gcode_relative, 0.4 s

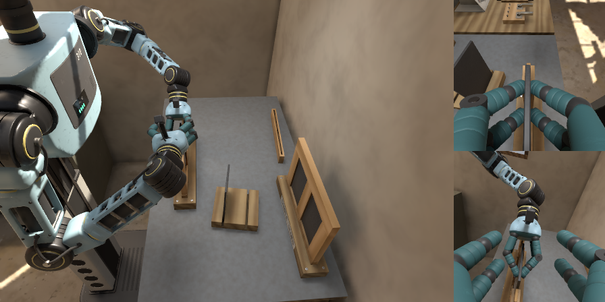R 330 -17 386, 1 98 -21, 98 3 20, 59, tips 19 -38 131, 19 38 131, -19 38 131, -19 -38 131. L 329 63 247, 1 -77 -64, -100 0 -1, 0, tips 18 6 131, 19 -9 130, -19 -9 130, -19 6 130. Base. Camera 414 -603 880, 8 70 -71, 100 -8 3

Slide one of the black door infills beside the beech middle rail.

T1 G91 G1 X0.0 Y0.0 Z0.0 A0.0 B0.0 C0.0 S59.5
T2 G91 G1 X-0.1 Y-0.5 Z-27.7 A0.2 B0.0 C0.0 S0.0
